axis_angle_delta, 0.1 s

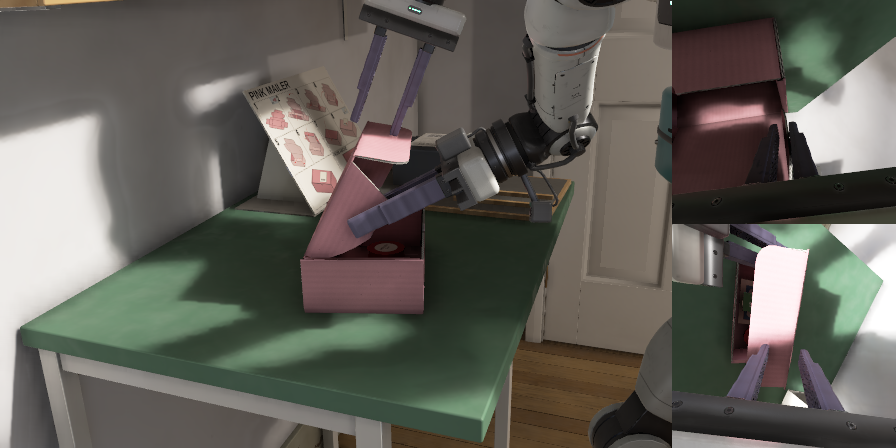R 521 -43 1016, 36 0 -93, 93 -3 36, 45. L 537 104 919, 89 -1 -45, 2 100 1, 16. Camera 481 903 1200, 10 -94 -33, -99 -9 -5

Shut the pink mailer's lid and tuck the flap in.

right position: 0.0 -0.1 -0.3; rotation: -0.67 0.74 0.03 0.3; gripper: 4.5
left position: 0.0 -0.1 0.0; rotation: 0.63 0.21 0.75 0.3
